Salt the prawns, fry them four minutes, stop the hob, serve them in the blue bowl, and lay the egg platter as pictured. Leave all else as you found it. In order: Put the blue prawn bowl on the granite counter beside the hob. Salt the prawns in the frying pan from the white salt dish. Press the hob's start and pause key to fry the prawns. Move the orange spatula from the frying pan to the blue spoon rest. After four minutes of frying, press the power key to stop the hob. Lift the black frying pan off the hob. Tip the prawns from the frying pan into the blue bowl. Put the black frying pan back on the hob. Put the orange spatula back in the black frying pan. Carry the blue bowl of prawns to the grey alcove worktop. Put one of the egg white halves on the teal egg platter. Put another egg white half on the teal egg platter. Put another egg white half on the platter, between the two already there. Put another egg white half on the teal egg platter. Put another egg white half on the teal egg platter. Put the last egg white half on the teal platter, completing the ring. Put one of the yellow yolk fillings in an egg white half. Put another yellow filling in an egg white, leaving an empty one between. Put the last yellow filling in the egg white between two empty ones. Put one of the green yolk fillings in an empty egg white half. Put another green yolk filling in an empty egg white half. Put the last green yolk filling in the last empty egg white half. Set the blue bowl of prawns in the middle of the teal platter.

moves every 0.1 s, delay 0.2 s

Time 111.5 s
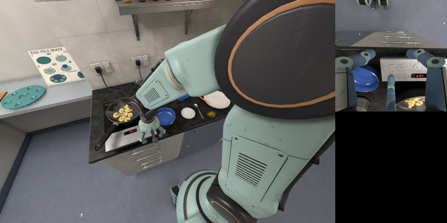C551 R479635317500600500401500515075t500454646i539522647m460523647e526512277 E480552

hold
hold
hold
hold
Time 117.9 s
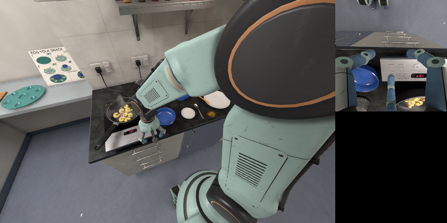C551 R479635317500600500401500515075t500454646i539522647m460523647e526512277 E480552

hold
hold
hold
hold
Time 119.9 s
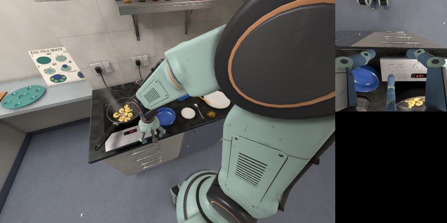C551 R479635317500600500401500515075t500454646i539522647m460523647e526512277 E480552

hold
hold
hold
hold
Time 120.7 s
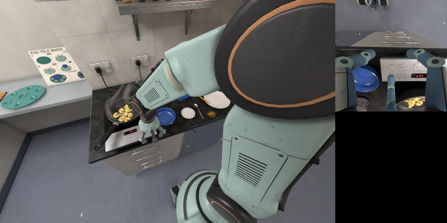C551 R479635317500600500401500515075t500454646i539522647m460523647e526512277 E480552

hold
hold
hold
hold
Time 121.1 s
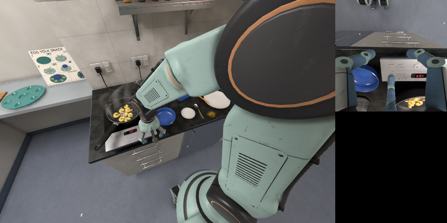C551 R479635317500600500401500515075t500454646i539522647m460523647e526512277 E480552

hold
hold
hold
hold
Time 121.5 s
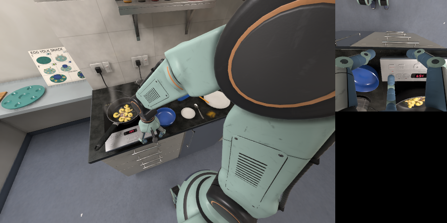C551 R479635317500600500401500515075t500454646i539522647m460523647e526512277 E480552

hold
hold
hold
hold
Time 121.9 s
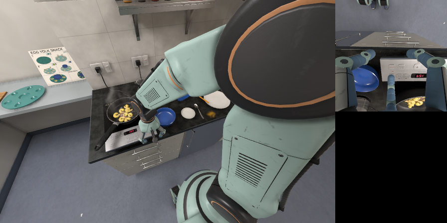C551 R479635317500600500401500515075t500454646i539522647m460523647e526512277 E480552

hold
hold
hold
hold
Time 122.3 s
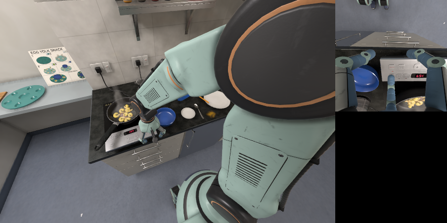C551 R479635317500600500401500515075t500454646i539522647m460523647e526512277 E480552

hold
hold
hold
hold
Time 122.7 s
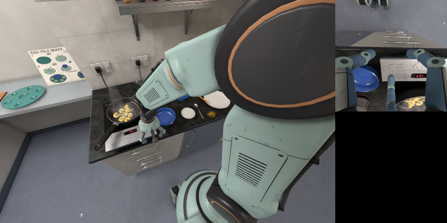C551 R479635317500600500401500515075t500454646i539522647m460523647e526512277 E480552

hold
hold
hold
hold
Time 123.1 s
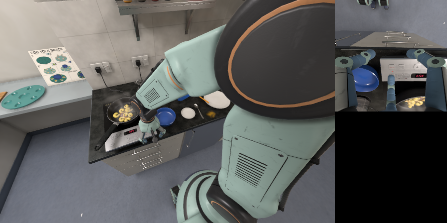C551 R479635317500600500401500515075t500454646i539522647m460523647e526512277 E480552

hold
hold
hold
hold
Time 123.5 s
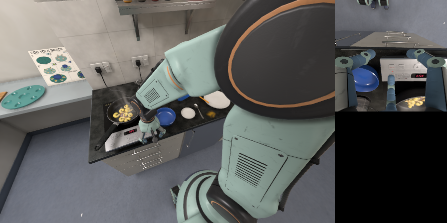C551 R479635317500600500401500515075t500454646i539522647m460523647e526512277 E480552

hold
hold
hold
hold
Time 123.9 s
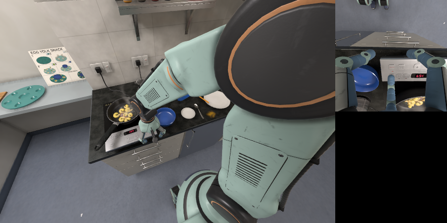C551 R479635317500600500401500515075t500454646i539522647m460523647e526512277 E480552

hold
hold
hold
hold
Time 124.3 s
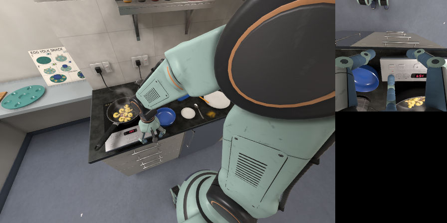C551 R479635317500600500401500515075t500454646i539522647m460523647e526512277 E480552

hold
hold
hold
hold
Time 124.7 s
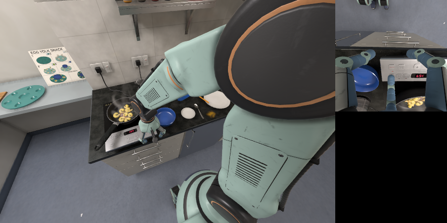C551 R479635317500600500401500515075t500454646i539522647m460523647e526512277 E480552

hold
hold
hold
hold
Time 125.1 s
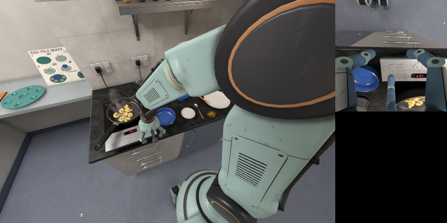C551 R479635317500600500401500515075t500454646i539522647m460523647e526512277 E480552

hold
hold
hold
hold
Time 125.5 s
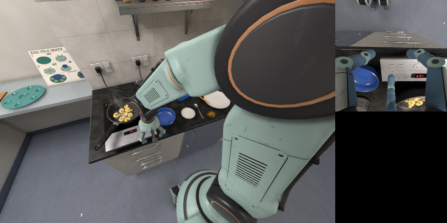C551 R479635317500600500401500515075t500454646i539522647m460523647e526512277 E480552

hold
hold
hold
hold
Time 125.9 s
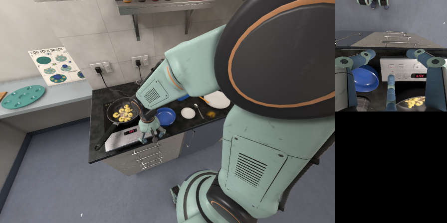C551 R479635317500600500401500515075t500454646i539522647m460523647e526512277 E480552

hold
hold
hold
hold
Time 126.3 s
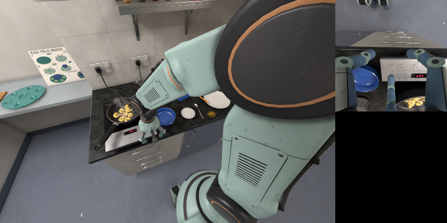C551 R479635317500600500401500515075t500454646i539522647m460523647e526512277 E480552

hold
hold
hold
hold
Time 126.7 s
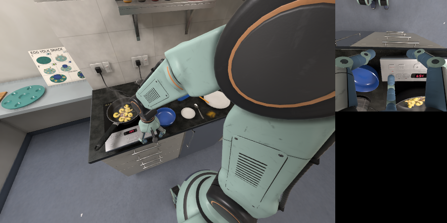C551 R479635317500600500401500515075t500454646i539522647m460523647e526512277 E480552

hold
hold
hold
hold
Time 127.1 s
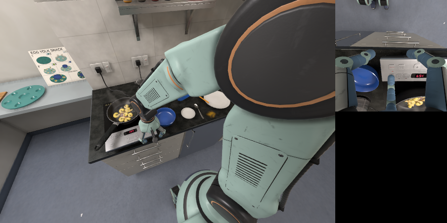C551 R479635317500600500401500515075t500454646i539522647m460523647e526512277 E480552

hold
hold
hold
hold
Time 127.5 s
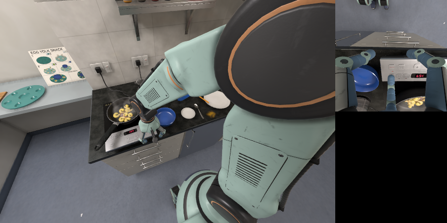C551 R479635317500600500401500515075t500454646i539522647m460523647e526512277 E480552

hold
hold
hold
hold
